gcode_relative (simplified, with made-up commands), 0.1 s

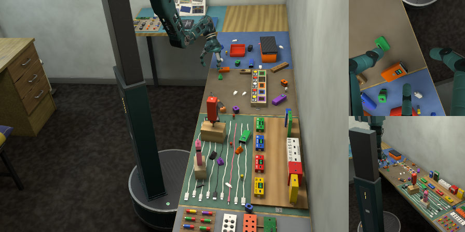R 410 159 74, 0 0 -100, -7 100 0, 90, tips 0 -54 153, 46 27 153, -46 27 153. Base. Camera -358 -1547 1148, 22 76 -61, 93 -35 -10

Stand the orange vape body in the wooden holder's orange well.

G91 G1 X0.0 Y0.0 Z0.0 A0.0 B0.0 C0.0 S90.7
M100 (base) 14.3 0.1 0.8
